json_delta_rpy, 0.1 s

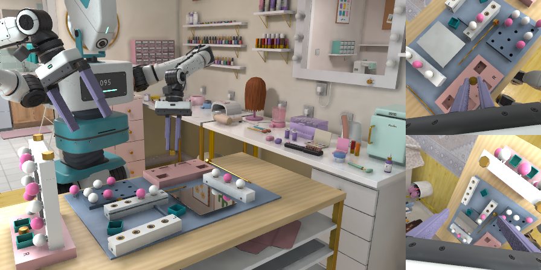R 508 -305 307, 36 25 -90, -91 -12 -39, 128. L 425 74 125, 20 -28 -94, -82 -57 -1, 20. Base. Camera 1273 -780 503, -61 74 -27, 77 64 1

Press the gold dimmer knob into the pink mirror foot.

{"left": {"position": {"x": -9.7, "y": 15.2, "z": -6.0}, "grip": 0.00}}
